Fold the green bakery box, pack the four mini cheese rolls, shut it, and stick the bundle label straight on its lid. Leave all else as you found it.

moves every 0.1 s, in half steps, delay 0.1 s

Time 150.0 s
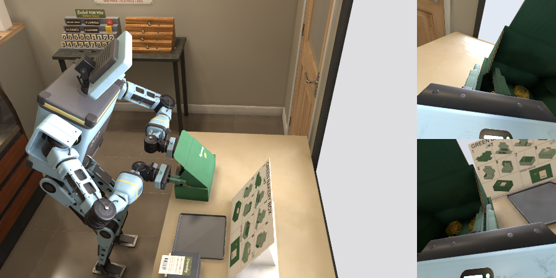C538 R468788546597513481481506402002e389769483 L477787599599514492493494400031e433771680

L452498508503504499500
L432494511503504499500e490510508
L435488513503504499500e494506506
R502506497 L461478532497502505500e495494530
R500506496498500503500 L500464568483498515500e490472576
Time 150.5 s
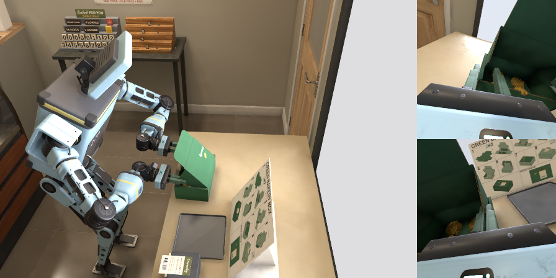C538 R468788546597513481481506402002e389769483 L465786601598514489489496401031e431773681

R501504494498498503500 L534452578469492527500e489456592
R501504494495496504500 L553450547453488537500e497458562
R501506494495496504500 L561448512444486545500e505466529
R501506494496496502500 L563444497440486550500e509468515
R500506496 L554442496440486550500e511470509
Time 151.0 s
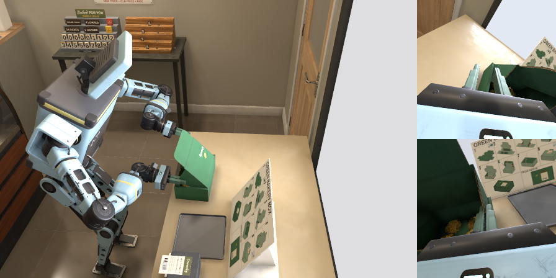C538 R468788545598513484484502401002e388768481 L473774614592537487503461408031e429764698

L534436495439486549500e512476503
L516430486439486549500e514482492
R502504497501500503500 L505426477441486548500e518486478
L502432466442486547500e519494470
L499454457445488546500e514508462
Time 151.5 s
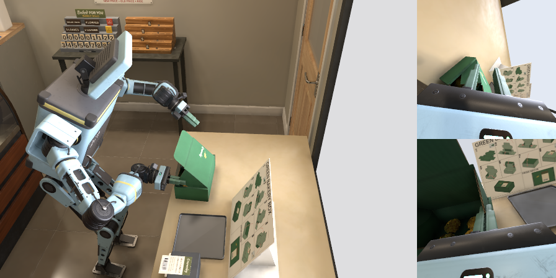C538 R468788545598513486485501401002e388767481 L481755611571563468541426446031e433758697

L491478428451490540500e517520440
L481496377462492530500e524524397
L472506357471494524500e522524382
L471510385477494518500e508524408
L469522433483496513507e492530452
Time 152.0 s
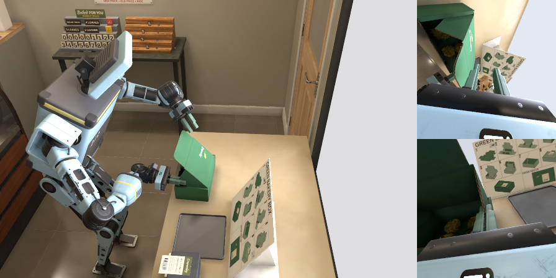C538 R468788545598513486485501401002e388767480 L477749586553566446569430482031e439762675

L460538477491498506500
L461550502497500505524
L478558505500500512500
L494560501501502529509
L507554500499506554500e496506495
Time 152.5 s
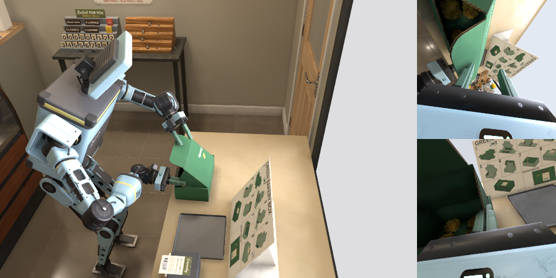C538 R468789545598513486486501401003e388768480 L469759578548566441576436490053e435771670

L510544499498508572500
L512536500498508579500
L514536500497506562490
L519540500494504525500
L521538501494502491482
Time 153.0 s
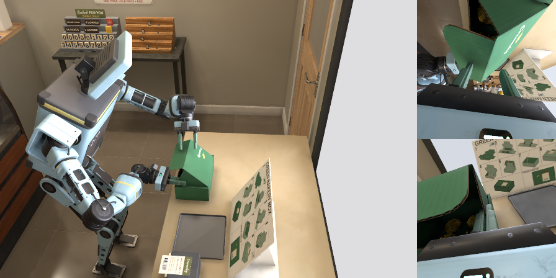C538 R468789544598513485485501401003e388767480 L471769577500577437598489487055e435771665

L519528500495502471500
L516516501498500470497
L512512500499498483500
hold
L504508500502500497500
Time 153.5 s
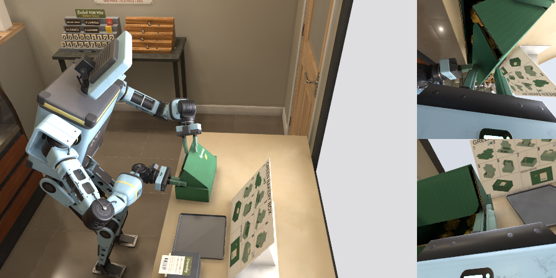C538 R468789544598515484484500401003e388767481 L474773577510573433596475486036e432775668

hold
R498496503502496497518
hold
hold
hold
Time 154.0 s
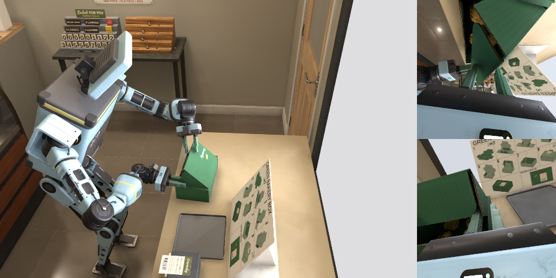C538 R468789543598514484484500401020e388767480 L475774577511573433595474487037e432775668

R487498509
R460496515502500501500
R437492517e487512499
R429492515e485512498 L503506499
R444492495501502498500e480504487
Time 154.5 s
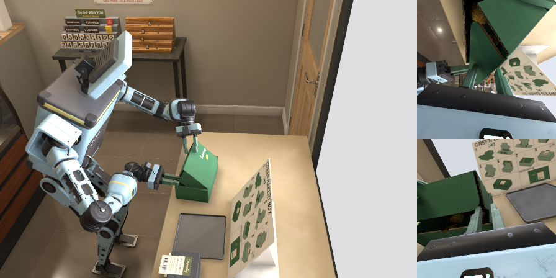C538 R458788546598514485484501401021e386769480 L474774577511573433595474486038e432775668

R468494461e466486467
R490496425e451462443 L502508501500500496500
R504498399e435444431 L493516503500500486500
R523502385e431436433 L486526503497500475500
R545502379e440438448 L483532504495500466500
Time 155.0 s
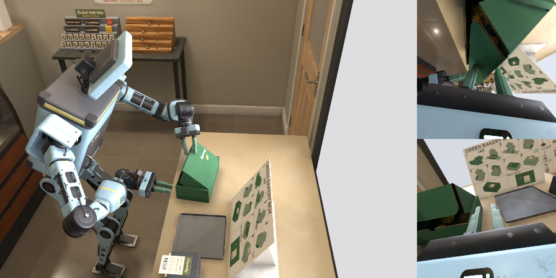C538 R454786529598514484484502401021e375762469 L473776577516572432593467487037e431777670

R548502379487498501504e448442458 L483540504496500462500
R531496380459492505500e445440463 L483542504495500459500
R511490382435490509500e442440468 L483540504498500470508
R502480383428488509500 L485524502503498492500
R496480389425488510506 L485516502509496515520
